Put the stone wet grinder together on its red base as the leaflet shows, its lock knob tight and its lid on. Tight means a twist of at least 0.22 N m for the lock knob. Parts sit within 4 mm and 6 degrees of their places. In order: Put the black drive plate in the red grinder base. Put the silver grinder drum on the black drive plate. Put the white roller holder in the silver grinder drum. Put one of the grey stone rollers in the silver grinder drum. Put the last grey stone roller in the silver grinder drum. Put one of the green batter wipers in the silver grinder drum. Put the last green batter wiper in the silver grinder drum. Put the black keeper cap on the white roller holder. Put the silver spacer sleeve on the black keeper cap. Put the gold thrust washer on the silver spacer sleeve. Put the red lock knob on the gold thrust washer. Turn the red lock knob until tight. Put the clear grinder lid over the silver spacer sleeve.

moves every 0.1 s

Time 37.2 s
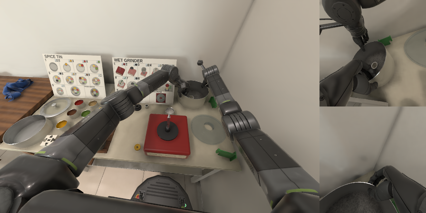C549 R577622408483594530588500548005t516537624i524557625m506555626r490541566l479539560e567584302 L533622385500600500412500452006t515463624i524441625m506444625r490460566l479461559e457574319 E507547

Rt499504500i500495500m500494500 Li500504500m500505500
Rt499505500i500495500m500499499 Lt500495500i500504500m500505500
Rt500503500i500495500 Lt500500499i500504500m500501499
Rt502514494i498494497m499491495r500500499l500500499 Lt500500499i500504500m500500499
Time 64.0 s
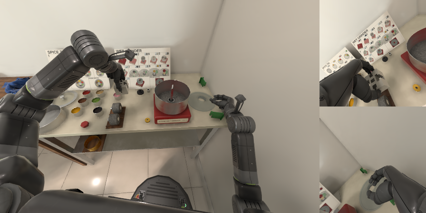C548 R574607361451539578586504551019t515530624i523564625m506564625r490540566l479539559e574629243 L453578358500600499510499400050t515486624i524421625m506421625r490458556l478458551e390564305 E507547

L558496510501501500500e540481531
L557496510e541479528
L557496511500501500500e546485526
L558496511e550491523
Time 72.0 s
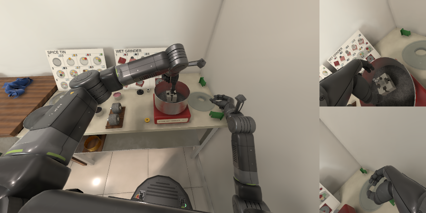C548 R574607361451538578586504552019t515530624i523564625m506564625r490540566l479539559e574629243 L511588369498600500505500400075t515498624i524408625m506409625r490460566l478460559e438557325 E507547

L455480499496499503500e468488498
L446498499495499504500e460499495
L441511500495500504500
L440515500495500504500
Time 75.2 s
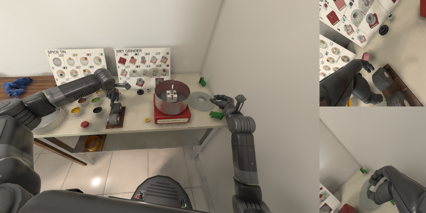C548 R574607361451539578586504552019t515530624i523564625m506564625r490540566l479539559e574629243 L424624369477593473509474404075t515498624i524408625m506409625r490460566l478460560e384566300 E507547

L501528499
L500520499
L500510500
L501503499
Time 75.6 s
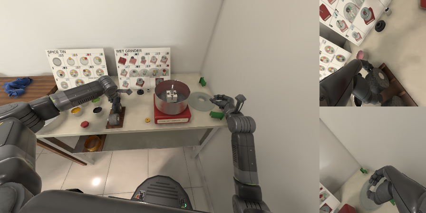C549 R574607361451538578586504552019t515530624i523564625m506564625r490540566l479539559e574629243 L424632369477593473509474404075t515498624i524408625m506409625r490460566l478460560e385569300 E507547

L501499499500501500500
hold
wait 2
Lt500495500i500505500m500505500
hold
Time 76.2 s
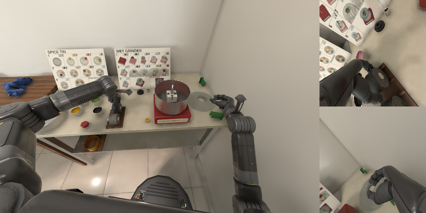C548 R574607361451538578586504552019t515530624i523564625m506564625r490540566l479539559e574629243 L424632368476593473508474404073t515498624i524409625m506409625r490460566l478460560e385569299 E507547

Li500505500m500505500
Lt500496500i500505500m500505500
Lt500501500i500505500m500505500
Lt500493500i500503500m500503499
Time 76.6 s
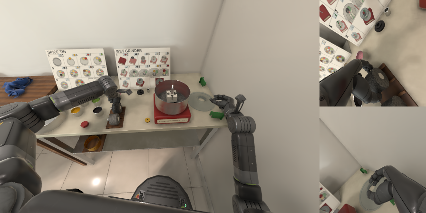C549 R574607361451539578586504552019t515530624i523564625m506564625r490540566l479539559e574629243 L424632368476593473508474404065t515494624i524414625m506415625r490460566l478460560e385569299 E507547

Lt501476498i499510500m500509498r500500498l501500498
Lt503460493i499517499m500516497r500500497
L501492499t503457491i498520498m500519496l501500497
L502482500t504457490i498523497m500522495r500500497
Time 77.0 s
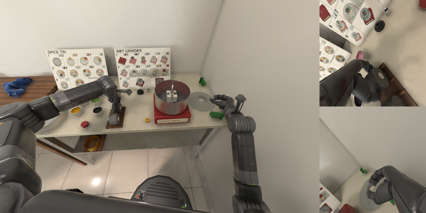C548 R574607361451538578586504552019t515530624i523564625m506564625r490540566l479539559e574629243 L424631368476593473508474404061t515491625i524415626m506415625r490460563l479460557e385569299 E507547

L508469505r500500497l501500498
L518459510502500500500l500500498
L528454516503500501500r500500497l500500498
L534454520503500501500
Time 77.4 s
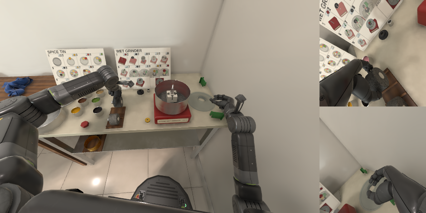C549 R574607361451539578586504552019t515530624i523564625m506564625r490540566l479539559e575629243 L430618372476594475508476403061t516491625i524415626m506415625r490460560l479460555e388565304 E507547

L537455522503500501500t502458489r500499497l500499498
L538456522503500500500e532482525
L538456521503501500500e534480524
L539457520503501500500r499499498l500499498e536480522
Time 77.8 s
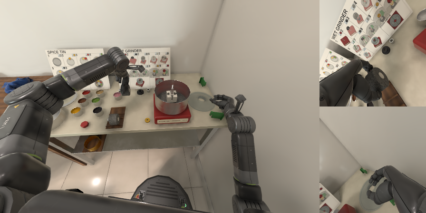C549 R574607361451539578586504551019t515530624i523564625m506564625r490540566l479539559e574629243 L444601381476595478508480402061t516491625i524415626m506415625r490459558l479459553e400559313 E507547

L542460518504501500500e539480521
L546462516504500500500
L549467513504500501500r500498499
L552471510504500501500
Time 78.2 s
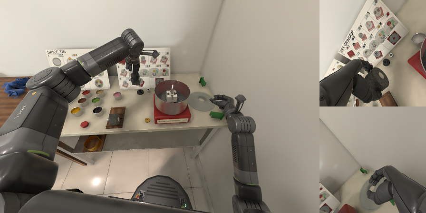C549 R574607361451539578586504551019t515530624i523564625m506564625r490540566l479539559e574629243 L462587388475595483508484402061t516491625i524415626m506415625r490458556l478458551e417551321 E507547

L555476507504501500500
L557480503504501500500
L558485500
L559490497504500500500e552490502
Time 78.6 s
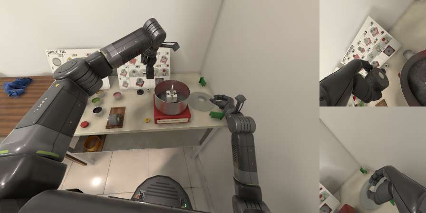C549 R574607361451538578586504551019t515530624i523564625m506564625r490540566l479539559e574629243 L484580391475596487507488401061t516491625i524415626m506415625r490457556l478458551e437547324 E507547

L559494495504500500500e551490498
L558496492504501500500
L558497490503501500500e551492490
L558499487504500500500e553491487
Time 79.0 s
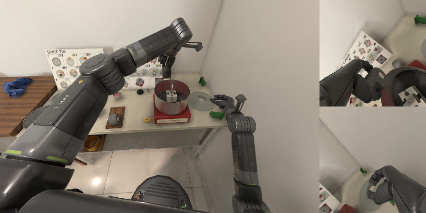C549 R574607361451538578586504551019t515530624i523564625m506564625r490540566l479539559e574629243 L507579388474596491506492400061t515491625i524415626m506415625r490457556l478458551e457543322 E507547

L555499482504500500500e548494485
L551501474504500500500e540499486
Re502499500 L536505466504501500500e516499494
L515512459504501500500e489500504
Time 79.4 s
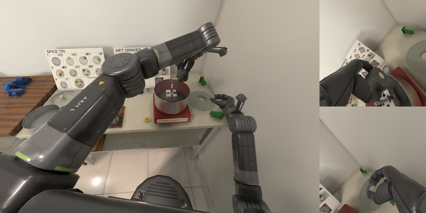C549 R573607361451538578586504551019t515530624i523564625m506564625r490540566l479539559e573629243 L527580379474596496506498400061t516491625i524415626m506415625r490457556l478458551e471541318 E507547

L496521464e474505509
L489532478e479515508
L491532491e489518505
L495527498e493516502
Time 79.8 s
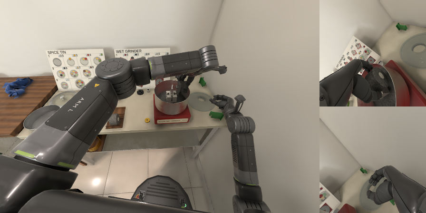C548 R574607361451539578586504552019t515530624i523564625m506564625r490540566l479539559e574629243 L526592370474597499505500400061t515491625i524415626m506415625r490457556l478458551e464547321 E507547

L497516499e497509501
hold
hold
Lt501458489i499523496
